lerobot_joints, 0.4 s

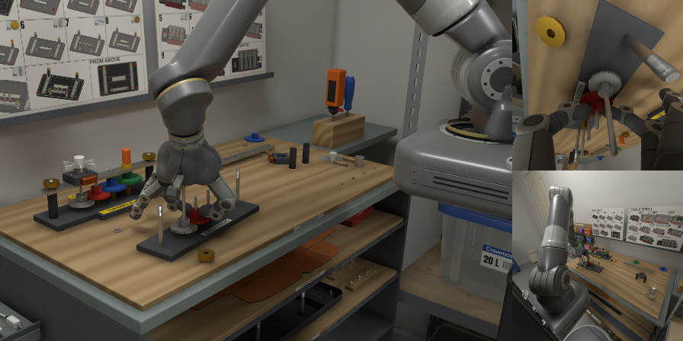R joints -29 41 18 107 -62 59 42, 495 261 934, 18 -35 -92, 93 35 5, 15, tips 0 -21 157, 30 109 168, 0 17 160, -30 109 168. Torso joints 836. Base. Camera -183 1071 1375, 53 -79 -32, -82 -57 4
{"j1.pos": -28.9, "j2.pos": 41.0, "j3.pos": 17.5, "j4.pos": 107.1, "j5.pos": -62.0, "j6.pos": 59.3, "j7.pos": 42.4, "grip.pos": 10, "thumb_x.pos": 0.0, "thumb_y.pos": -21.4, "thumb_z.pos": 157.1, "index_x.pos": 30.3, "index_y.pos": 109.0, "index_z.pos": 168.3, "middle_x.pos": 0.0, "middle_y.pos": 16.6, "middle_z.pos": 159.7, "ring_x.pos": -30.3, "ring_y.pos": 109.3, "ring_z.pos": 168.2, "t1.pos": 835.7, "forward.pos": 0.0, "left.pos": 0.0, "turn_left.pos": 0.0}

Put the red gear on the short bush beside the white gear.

{"j1.pos": -28.9, "j2.pos": 41.0, "j3.pos": 17.5, "j4.pos": 107.1, "j5.pos": -62.0, "j6.pos": 59.3, "j7.pos": 42.5, "grip.pos": 14, "thumb_x.pos": 0.0, "thumb_y.pos": -25.6, "thumb_z.pos": 157.1, "index_x.pos": 30.3, "index_y.pos": 108.5, "index_z.pos": 168.1, "middle_x.pos": 0.0, "middle_y.pos": 21.2, "middle_z.pos": 160.1, "ring_x.pos": -30.3, "ring_y.pos": 108.8, "ring_z.pos": 168.0, "t1.pos": 835.6, "forward.pos": 0.0, "left.pos": 0.0, "turn_left.pos": 0.0}
